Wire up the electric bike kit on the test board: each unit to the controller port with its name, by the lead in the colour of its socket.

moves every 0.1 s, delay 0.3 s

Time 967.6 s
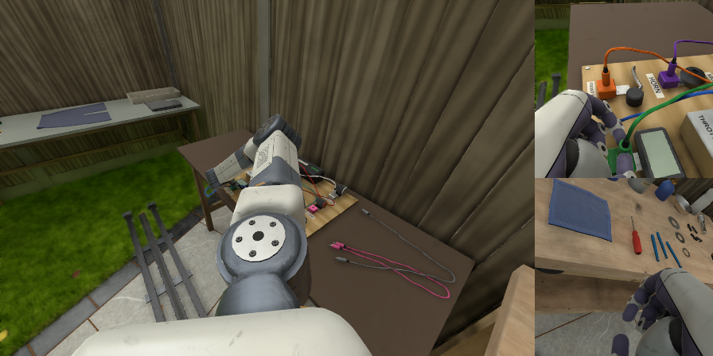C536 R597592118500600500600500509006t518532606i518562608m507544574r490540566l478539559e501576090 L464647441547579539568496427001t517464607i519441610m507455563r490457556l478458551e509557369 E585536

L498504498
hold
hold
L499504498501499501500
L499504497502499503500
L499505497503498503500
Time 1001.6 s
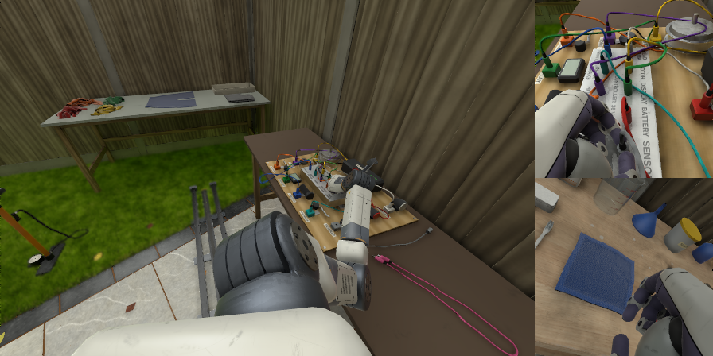C536 R597592118500600500600500509006t518532606i518562608m507544574r490540566l478539559e502576091 L584642422540586533565499424001t519464606i518441608m506455563r490457555l478458551e550622312 E585536

hold
hold
hold
L500505501t501476483i506525481
L500503501498500501500t500480487i505522485m500499499
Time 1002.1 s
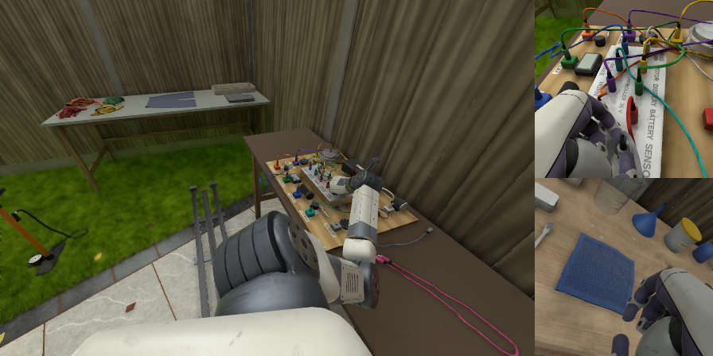C536 R597592118500600500600500509006t518532606i518562608m507544574r490540566l478539559e502576091 L584642422535585539575499433001t520464606i518441608m506455563r490457555l478458551e553620312 E585536

L500501502t499484490i504518488
L500499501t498488493i503514492
L500499501t498490494i503512493
Lt497492495i502511494
Lt498492496i500509495
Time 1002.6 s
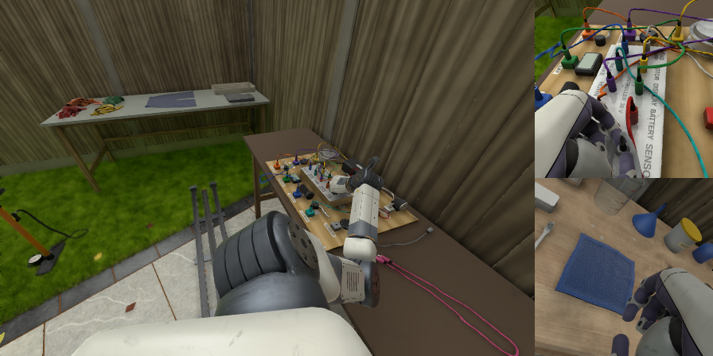C536 R597592118500600500600500509006t518532606i518562608m507544574r490540566l478539559e502576090 L584642421535586537575499434002t520465606i518442608m506454562r490457555l478458551e554619312 E585536

Lt500493497i498507496
Lm500500501
Lt502494497
L500499500
L500498500i500507496
hold
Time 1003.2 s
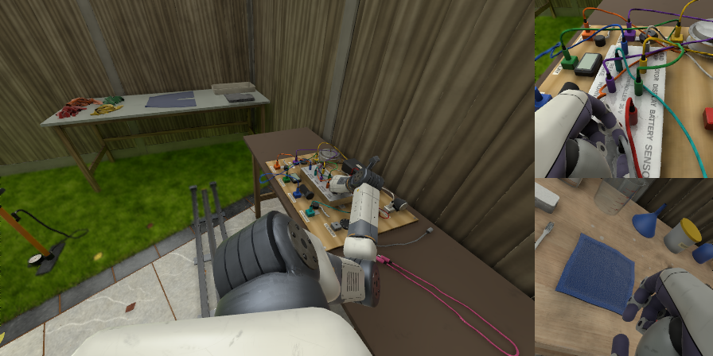C536 R597592118500600500600500509006t518532606i518562608m507544574r490540566l478539559e502576090 L584642421535586537575499434002t516466606i519443608m506454563r490457555l478458551e554619312 E585536

Lt501494498
hold
hold
L500499500t501497499i501503498
L500500500t500500499i500501500
Lt500502500i500498500
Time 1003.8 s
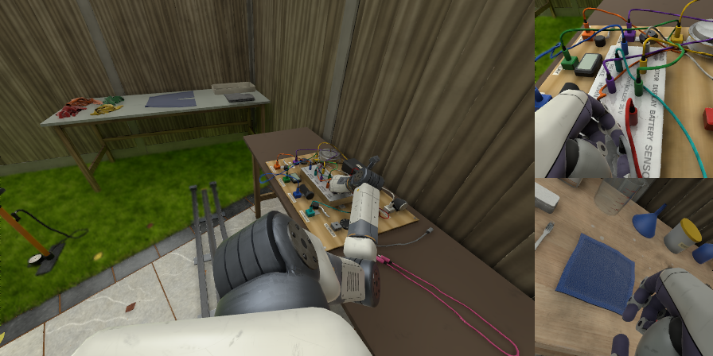C536 R597592118500600500600500509006t518532606i518562608m507544574r490540566l478539559e502576090 L584642421535586537575499434003t517466607i518443609m506454563r490457555l478458551e554619312 E585536

L500498498501500499500t500504500i499496500
L495491493502500498500
L490483487504500497500t500501500i499496500m500501502r500501501l500501501
L486475482505502497500t501499500i500498499m500501505r500501502e492512482
L488471480505505500500m500500506r500502506l500501504
L492471481503510505500m500500506r500501504
L498474482501513510500m500501505r500501507l501501506
